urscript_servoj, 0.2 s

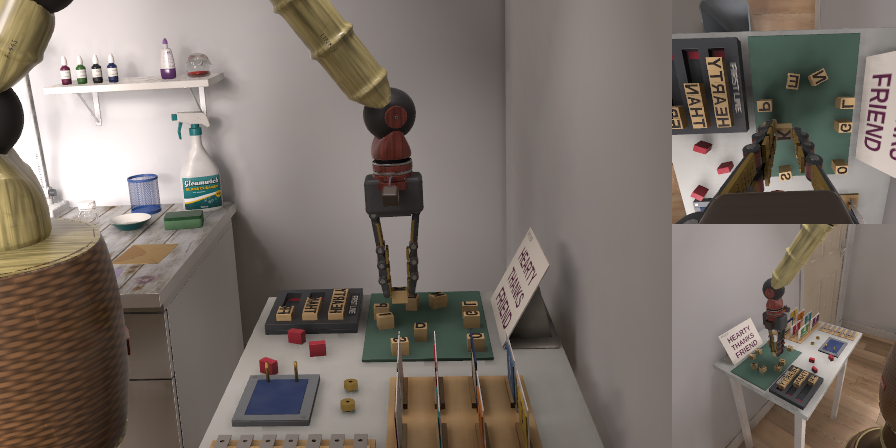R joints 7 30 31 83 0 35 -74, 643 -72 84, 1 -1 -100, 93 -37 1, 26. Torso joints 238. Base. Camera 178 -1300 550, 27 92 -27, 95 -30 -6
servoj([0.1153, 0.5313, 0.5326, 1.4448, -0.0072, 0.6126, -1.2978])
rq_move(206)
set_torso([0.238])
set_base([0.000, 0.000, 0.0000])

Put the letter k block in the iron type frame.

servoj([0.0423, 0.4417, 0.5783, 1.5496, -0.0140, 0.5378, -1.2094])
rq_move(209)
